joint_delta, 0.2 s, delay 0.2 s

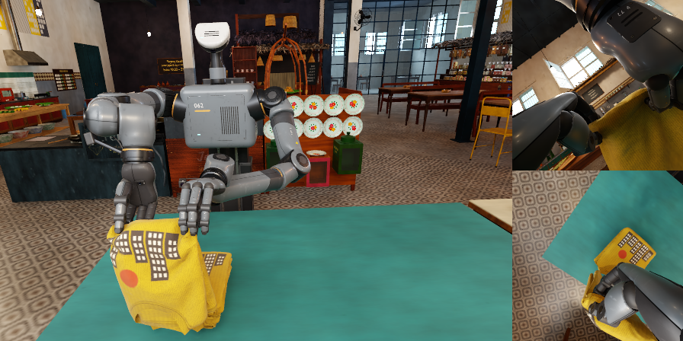R joints 88 32 -73 45 -98 75 31, 762 -85 1081, 83 0 -55, -55 1 -83, 4, tips 18 38 123, 24 58 125, 6 59 125, -13 53 121. L joints 40 21 -40 81 -34 -45 75, 764 51 1082, 75 -2 -66, -66 1 -75, 1, tips 12 -42 121, 24 -58 125, 6 -60 126, -13 -51 121. Torso joints 701. Base. Camera 1263 215 1367, -95 -6 -32, -5 100 -3

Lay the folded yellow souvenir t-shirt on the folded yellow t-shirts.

R473511491531490474518496t504533483i498480491m500488494r500499499 L479496484481449515552499t509471485i498520490m500513493r500500500 T499 B500500500
